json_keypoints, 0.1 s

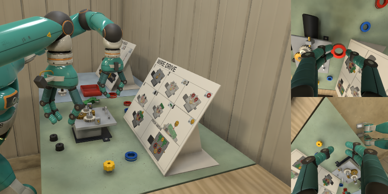R 463 -185 167, -1 -1 -100, -98 18 0, 28, tips 0 -23 146, 12 22 147, -12 22 147. L 507 164 129, -1 2 -100, 79 61 1, 30, tips 0 24 146, 12 -24 147, -12 -23 147. Base. Camera 740 -748 444, -10 94 -33, 99 12 4
{"right": {"points": [463.3, -183.8, 287.2, 486.3, -189.4, 167.1, 439.0, -180.9, 167.3], "thumb": [0.0, -22.8, 145.7], "index": [11.5, 22.4, 147.0], "middle": [-11.5, 22.1, 147.0]}, "left": {"points": [507.7, 162.1, 249.2, 527.1, 179.3, 129.4, 487.1, 148.8, 129.1], "thumb": [0.0, 23.9, 145.8], "index": [11.5, -23.9, 147.1], "middle": [-11.5, -23.1, 146.7]}, "base": [0.0, 0.0, 0.000]}

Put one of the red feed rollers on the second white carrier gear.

{"right": {"points": [463.2, -183.8, 287.2, 486.6, -189.4, 167.1, 438.6, -180.8, 167.3], "thumb": [0.0, -23.5, 145.8], "index": [11.5, 22.6, 147.0], "middle": [-11.5, 22.7, 147.0]}, "left": {"points": [492.8, 107.2, 255.2, 506.0, 119.4, 135.2, 477.7, 97.8, 135.2], "thumb": [0.0, 12.3, 142.5], "index": [11.5, -14.1, 144.7], "middle": [-11.5, -14.3, 144.5]}, "base": [0.0, -0.2, 0.000]}
